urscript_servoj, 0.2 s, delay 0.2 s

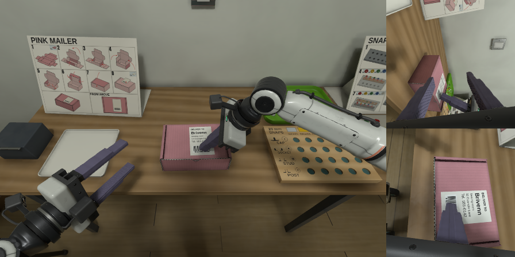R joints 58 35 -66 104 71 -72 -21, 476 -35 890, 15 44 -88, 98 -15 9, 0. L joints -21 74 -33 141 119 33 21, 396 172 958, 86 -47 -19, 22 1 97, 70. Torso joints 384. Base. Head 0 49. Camera 147 0 1350, 66 0 -75, 0 -100 0
servoj([1.0186, 0.6042, -1.1564, 1.8085, 1.2354, -1.2611, -0.3693]) # right
rq_move(255) # right
servoj([-0.3690, 1.2920, -0.5764, 2.4637, 2.0832, 0.5743, 0.3710]) # left
rq_move(115) # left
set_torso([0.384])
set_base([0.000, 0.000, 0.0000])
set_head([0.0007, 0.8514])

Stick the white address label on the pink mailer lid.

servoj([1.0017, 0.6048, -1.1632, 1.8024, 1.2270, -1.2455, -0.3787]) # right
servoj([-0.3655, 1.2909, -0.5770, 2.4633, 2.0904, 0.5738, 0.3663]) # left
set_base([0.000, 0.000, 0.0001])
